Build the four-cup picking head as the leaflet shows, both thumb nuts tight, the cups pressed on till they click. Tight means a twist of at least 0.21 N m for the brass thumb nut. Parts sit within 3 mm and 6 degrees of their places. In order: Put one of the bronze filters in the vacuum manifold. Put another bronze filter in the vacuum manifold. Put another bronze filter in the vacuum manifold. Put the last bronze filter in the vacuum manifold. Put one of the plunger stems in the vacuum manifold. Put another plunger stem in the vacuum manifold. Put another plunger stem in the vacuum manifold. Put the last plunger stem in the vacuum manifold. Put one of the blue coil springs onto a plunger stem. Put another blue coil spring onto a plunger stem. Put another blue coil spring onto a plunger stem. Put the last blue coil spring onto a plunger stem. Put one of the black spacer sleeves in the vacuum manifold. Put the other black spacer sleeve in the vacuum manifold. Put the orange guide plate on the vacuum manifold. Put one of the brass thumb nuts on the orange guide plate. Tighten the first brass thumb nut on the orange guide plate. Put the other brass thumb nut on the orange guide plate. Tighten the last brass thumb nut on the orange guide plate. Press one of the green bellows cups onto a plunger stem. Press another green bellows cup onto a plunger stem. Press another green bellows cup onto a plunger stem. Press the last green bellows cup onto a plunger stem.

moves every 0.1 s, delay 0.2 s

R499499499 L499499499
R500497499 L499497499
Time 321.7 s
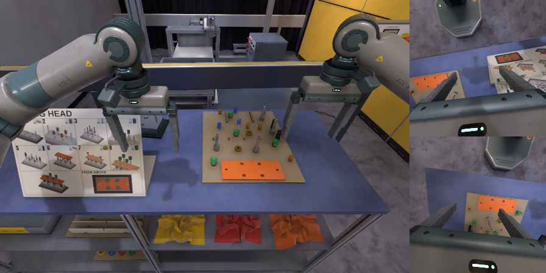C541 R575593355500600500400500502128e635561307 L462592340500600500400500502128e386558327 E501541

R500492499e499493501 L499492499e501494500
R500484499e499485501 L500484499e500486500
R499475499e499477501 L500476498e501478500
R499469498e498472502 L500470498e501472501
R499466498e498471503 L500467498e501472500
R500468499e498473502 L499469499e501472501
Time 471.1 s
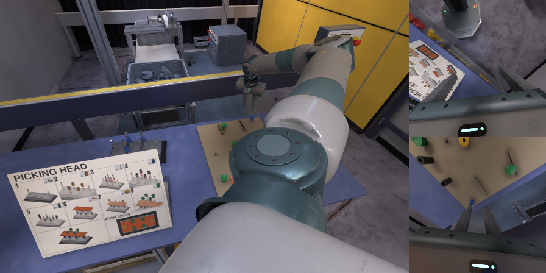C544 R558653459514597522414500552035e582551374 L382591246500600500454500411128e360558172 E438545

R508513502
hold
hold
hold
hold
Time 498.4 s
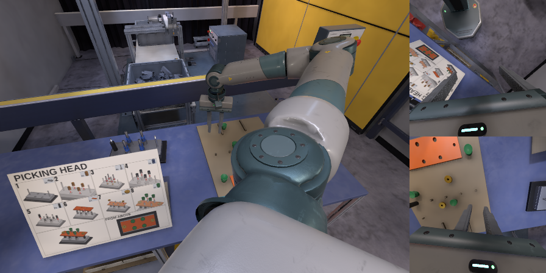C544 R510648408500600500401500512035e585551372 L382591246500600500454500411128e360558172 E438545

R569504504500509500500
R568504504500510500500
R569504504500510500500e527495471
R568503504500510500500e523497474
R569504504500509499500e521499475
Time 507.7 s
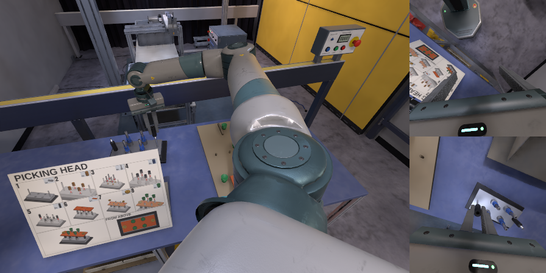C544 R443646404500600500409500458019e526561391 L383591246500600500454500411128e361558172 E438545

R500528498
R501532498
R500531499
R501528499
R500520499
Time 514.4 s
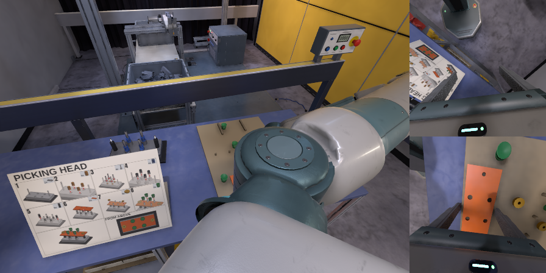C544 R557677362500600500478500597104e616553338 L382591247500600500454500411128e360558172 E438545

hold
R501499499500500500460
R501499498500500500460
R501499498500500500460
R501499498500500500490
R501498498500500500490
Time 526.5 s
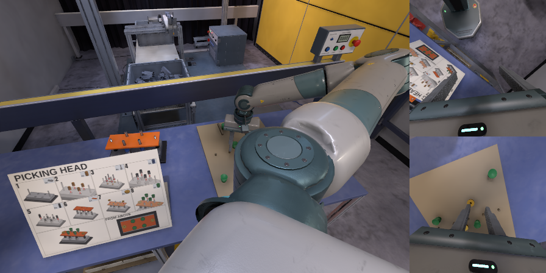C544 R536659387500600500402500521044e604552354 L382591247500600500454500411128e360558172 E438545

hold
hold
hold
hold
hold
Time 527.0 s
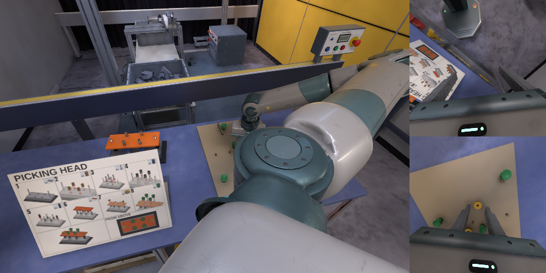C544 R541664386500600500401500516044e606552352 L382592247500600500454500411128e360558172 E438545

hold
hold
hold
hold
R500499500
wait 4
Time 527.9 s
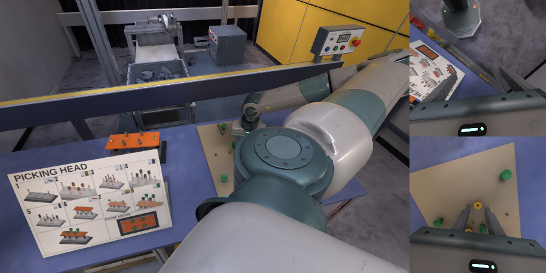C544 R541664387500600500401500516044e605552353 L382591247500600500454500411128e360558172 E438545

R501506499
R501514500
R501525500
R500531500e486509516 Le500500500
R500528500e487508514
R500520499e490507510
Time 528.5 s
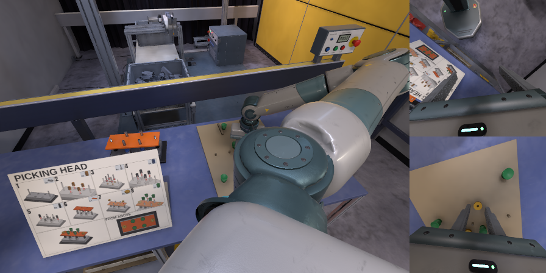C544 R541669387500600500401500516044e603552355 L382591247500600500454500411128e360558172 E438545

R500510499
hold
hold
hold
hold
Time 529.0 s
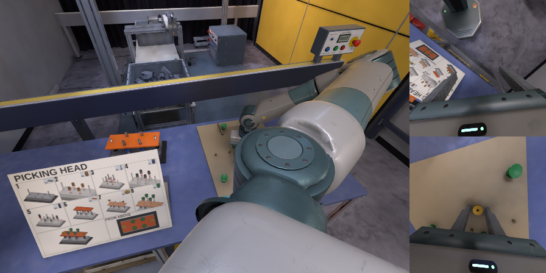C544 R541677387500600500401500516044e600555359 L382592246500600500454500411128e360558172 E438545

R501499499500499500460
R501499499500499500460
R500499499500500500471
hold
R500495499
R500488499
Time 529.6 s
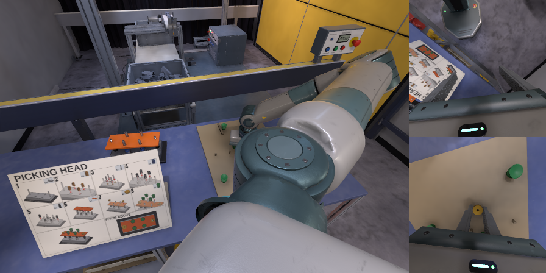C544 R541678387500600500401500516029e600555359 L382592247500600500454500411128e360558172 E438545

R499474498
R496459498500499500500e514494486
R485451499500498500500e510495490
R471453501500496500500e497498503 Le500500502
R463464502500495500500e487500514
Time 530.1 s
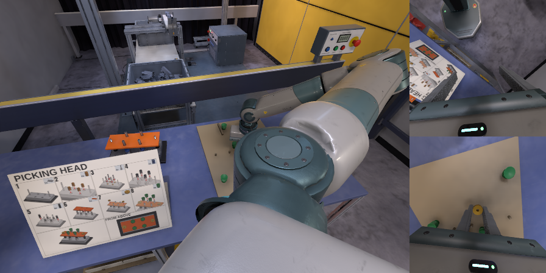C544 R541671387500600500401500516029e603553356 L382592246500600500454500411128e360558172 E438545

R465478502500495500500
R475489501
hold
hold
hold
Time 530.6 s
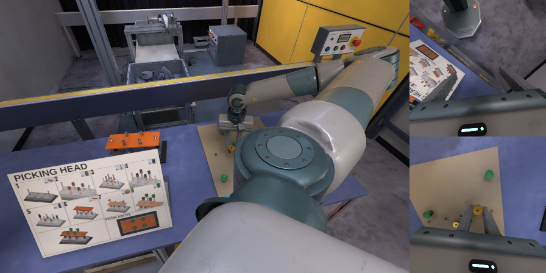C544 R528657388500600500400500510029e600553359 L382591247500600500454500411128e360558172 E438545

hold
R500498499
R499498500
R493498500500499500500
R485497500500498500500
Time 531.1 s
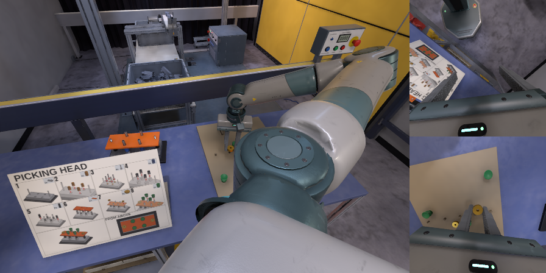C544 R527656388500600500400500510029e599553360 L382591247500600500454500411128e360558172 E438545

R469495501500496500500
R454492502500494500500
R442491503500492500500
R436491504500492500500
R434490504501492500500
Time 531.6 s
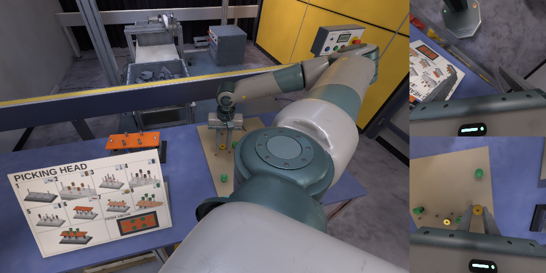C544 R518655389500600500400500506029e592553366 L382591247500600500454500411128e360558172 E438545

R433490504501492500500
R433489503501491501500
R433490504500491501500
R433490504500491501500e436503526
R433490504500492500500e434500522
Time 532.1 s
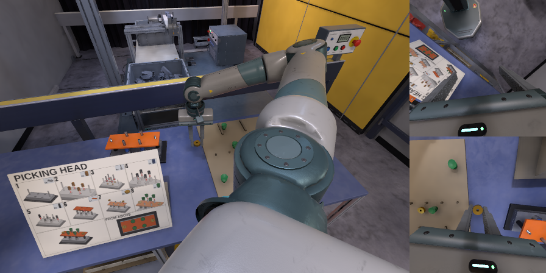C544 R488651391500600500400500492029e570555380 L382591246500600500454500411128e360558172 E438545

R433489504501492500500e432497519
R433489504501492500500
R433490504501491501500
R433489504500491501500
R434490504500491501500
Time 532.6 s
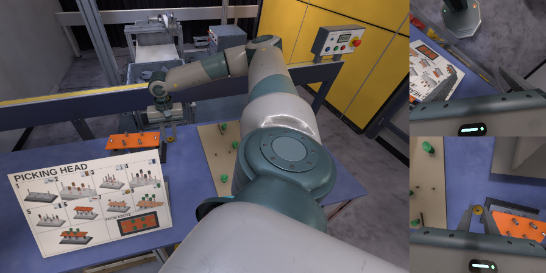C544 R462648393501600500402501481029e543555389 L383591246500600500454500411128e361558172 E438545

R433490504501492501500
R433490504501492501500
R433489503501492501500e430497494
R433489503501491501500
R433489504501491501500
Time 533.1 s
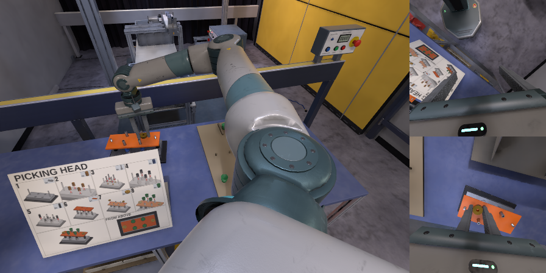C544 R431644396500600499405500468029e516556391 L383591246500600500454500411128e361557172 E438545

R434492504501491500500
R436496504501492500500
R446506503501493500500
R459515502501495501500
R477519501
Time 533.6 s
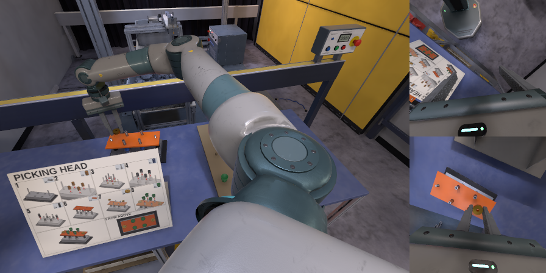C544 R402641398501600499410500456029e488555385 L383591246500600500454500411128e361557172 E438545

R490517500
R499511500
hold
hold
hold
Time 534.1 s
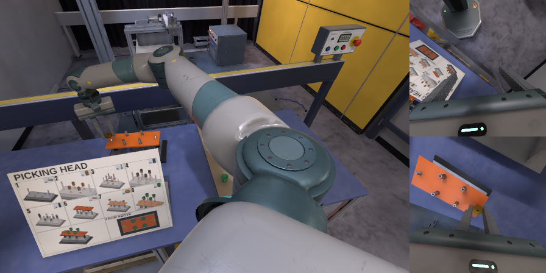C544 R394647399500600500412500453029e476560380 L383591246500600500454500411128e361557172 E438545

hold
hold
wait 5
R502498498
hold
hold
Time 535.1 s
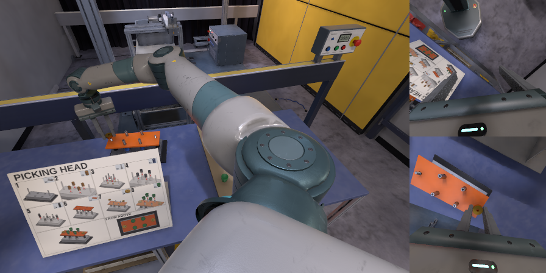C544 R394648399500600500412500453029e476560380 L383591246500600500454500411128e361557172 E438545

hold
R500501499
R500504499
R500506499
R500506499
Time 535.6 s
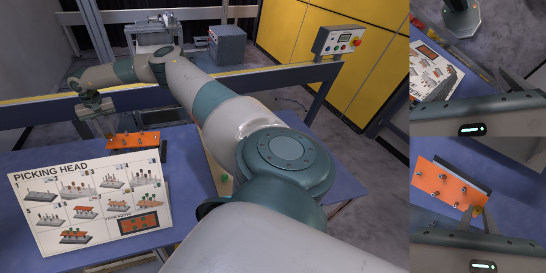C544 R394648399500600500412500453029e476560380 L383591246500600500454500411128e361557172 E438545

R501505499
R501505499
R501504499
R501504499
hold
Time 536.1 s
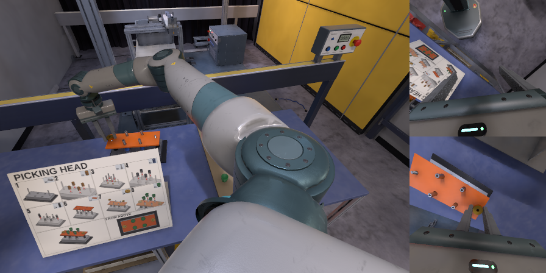C544 R394651399500600500412500453029e475562379 L383591246500600500454500411128e361557172 E438545

hold
R501500499500521500500
R501500499500543500500
R501500499500560500500
R501500499500566500500e493500497
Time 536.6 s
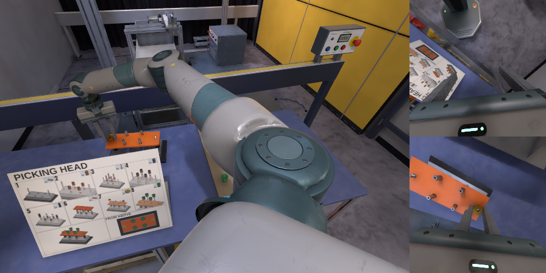C544 R394652399500600500407500463029e475562379 L383591246500600500454500411128e361557172 E438545

R501500499500567500500
R501500499500568500500
R501500499500567500500
R501500499500567500500
R501500499500567500500
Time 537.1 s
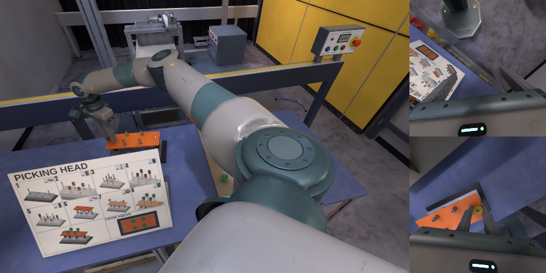C544 R394652399500600500417500555029e474562379 L383591246500600500454500411128e361557172 E438545

R501500499500567500500e494497497
R501500499500567500500
R500500499500567500500
R500500499500567500500
R500500499500567500500
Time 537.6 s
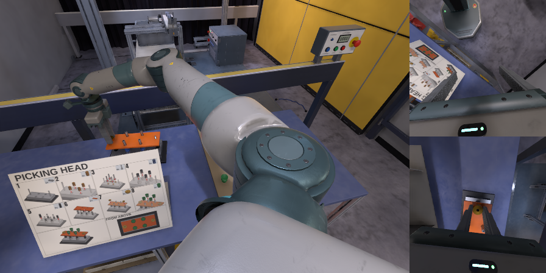C544 R394653399500600500490500600029e474561379 L383591246500600500454500411128e361557172 E438545

R500500499500567500500
R500500499500567500500
R501500499500567500500
R501500499500567500500
R501500499500567500500
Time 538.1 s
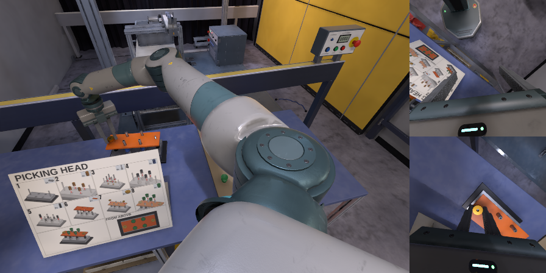C544 R394653399500600500584500555029e474561379 L383592246500600500454500411128e361558172 E438545

R501500499500567500500e493497497
R501500499500567500500
R501500499500567500500
R501500499500567500500
R501500499500567500500
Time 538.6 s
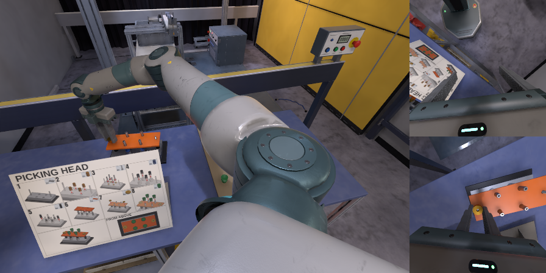C544 R394654399500600500592500460029e474560379 L383592246500600500454500411128e361558172 E438545

R501500499500567500500
R501500499500563500500
R501500499500545500500
hold
hold
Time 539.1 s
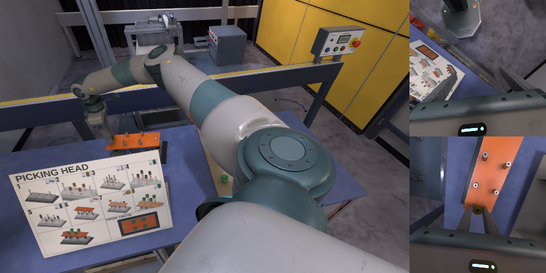C544 R394654399499600500520500402029e473559379 L383592246500600500454500411128e361558172 E438545

hold
hold
R501500499500500500514
R501500499500500500509
R501500499
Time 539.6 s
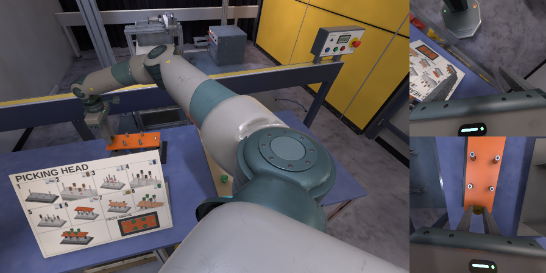C544 R394654399500600500507500400029e473559379 L383592246500600500454500411128e361558172 E438545

hold
R501498499500496500500
R501498499500477500500
R501498499500455500500
R501499499500439500500
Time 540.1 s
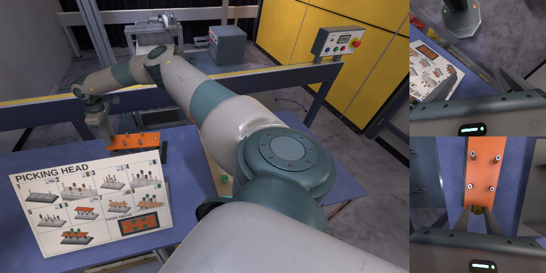C544 R394654399500600500508500400038e473559379 L383592246500600500454500411128e361558172 E438545

R501499499500432500500
R501499499500431500500
R501498499501430500500
R501498499501430500500
R501498498500430501500e496503499
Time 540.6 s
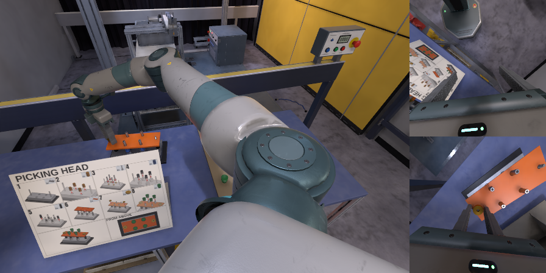C544 R394654399500600499578500437038e473561379 L383592246500600500454500411128e361558172 E438545

R501499498500431500500
R501498499500431500500
R501498499500431500500
R501498499500430500500
R501499499500430500500
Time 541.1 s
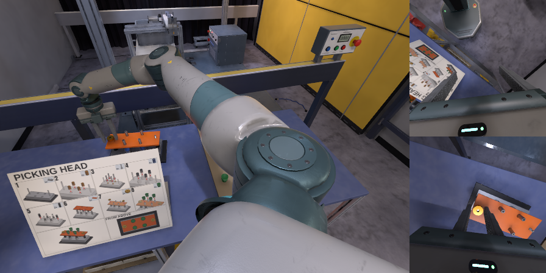C544 R394652399500600500590500544038e474560379 L383591246500600500454500411128e361557172 E438545

R501499499500430500500
R501499499500431500500e496502497
R501499499500431500500
R501498499500431500500
R501499498500430500500
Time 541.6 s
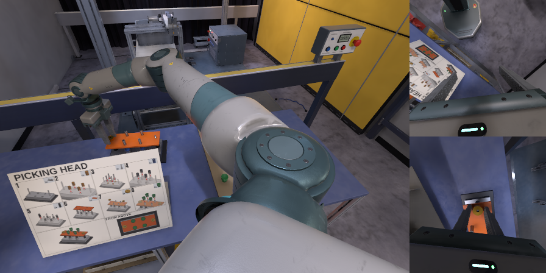C544 R394653399500600500509500600038e474561379 L383591246500600500454500411128e361557172 E438545

R501498499500430500500
R501498499499430500500
R501498499499431500500
R501499499500431500500
R501499498500430500500
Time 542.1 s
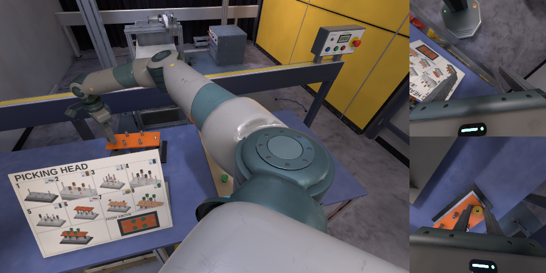C544 R394653399500600500419500559038e475562379 L383592246500600500454500411128e361557172 E438545

R501499499500430500500
R501498498500430500500e495499497
R501498499500431500500
R500498499500431500500
R500499499500434500500
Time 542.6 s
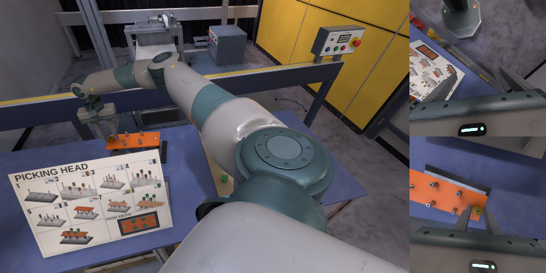C544 R394653399500600500404500471038e475563379 L383592246500600500454500411128e361557172 E438545

R501499499500453500500
R501499499500475500500
hold
hold
hold
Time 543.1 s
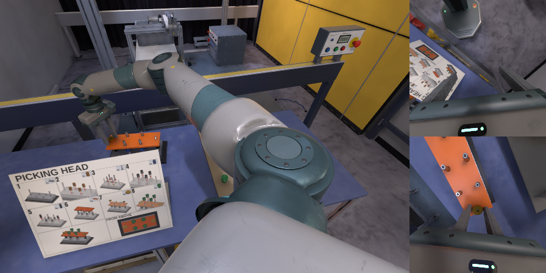C544 R394654399500600500456500410038e475564379 L383592246500600500454500411128e361558172 E438545

hold
R501498499500500500462
hold
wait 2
R501498498501512501500
R501498498501534500500
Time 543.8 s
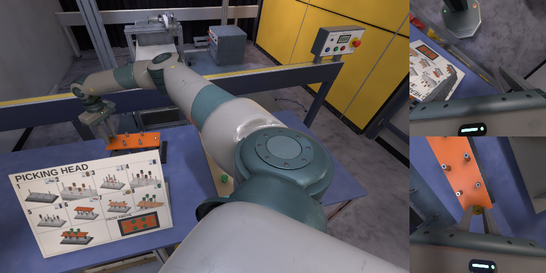C544 R394654399500600500457500410029e474564379 L383592246500600500454500411128e361558172 E438545

R501498498500554500500
R501498498500565500500
R501498498500569500500
R501498498500570500500
R501498498500570500500e493498497
